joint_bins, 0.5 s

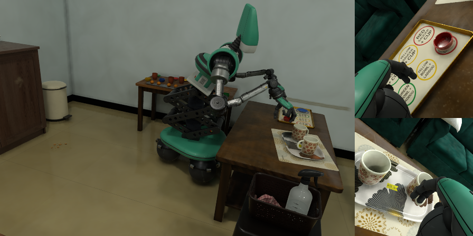R joints 30 47 3 131 35 -88 32, 552 -300 628, -1 1 -100, 99 -10 -1, 71, tips 15 3 124, 24 89 125, 7 89 125, -10 41 66, -22 39 59. L joints 24 48 4 122 54 -72 -4, 553 286 574, 0 1 -100, -90 43 0, 79, tips 15 0 124, 24 -93 126, 6 -94 126, -10 -40 66, -22 -39 59. Torso joints 14. Base. Camera 327 -1895 1183, -23 90 -38, 96 28 8

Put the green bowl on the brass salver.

128 128 128 127 128 129 128 187 128 128 128 128 128 128 128 128 128 128 128 128 128 128 128 129 128 127 127 128 128 128 210 128 128 128 128 128 128 128 128 128 128 128 128 128 128 128 128 50 115 158
